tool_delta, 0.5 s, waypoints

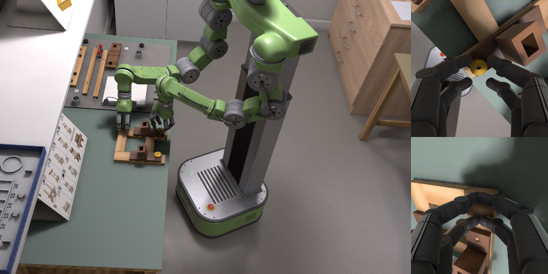R -216 1545 1353, 0 91 -41, 0 41 91, 0, tips 18 -8 145, 18 5 145, -18 6 144, -18 -7 146. L -52 1509 1344, -9 100 1, -79 -7 61, 19, tips 18 18 147, 18 -18 147, -18 -18 147, -18 18 147. Base. Camera 1579, 7 76 65, 100 -10 0

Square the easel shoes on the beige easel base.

R500501503500500500501t500502499i500499500m500499500r500502499 L500499503500500459500t500500500i500501500m500500500r500500500 B500500500
